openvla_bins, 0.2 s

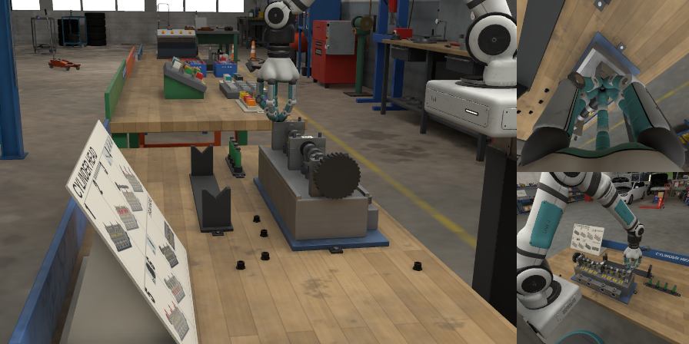R 50 -149 1593, -2 97 26, 99 4 -9, 12, tips 0 -15 146, 13 -4 146, 7 11 147, -8 11 147, -15 -5 147. Base. Camera 466, 1 -96 -26

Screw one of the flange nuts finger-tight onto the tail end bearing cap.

128 127 127 129 75 113 22 128 127 128 130 127 128 129 130 128 127 129 128 126 128 128 128 128 128
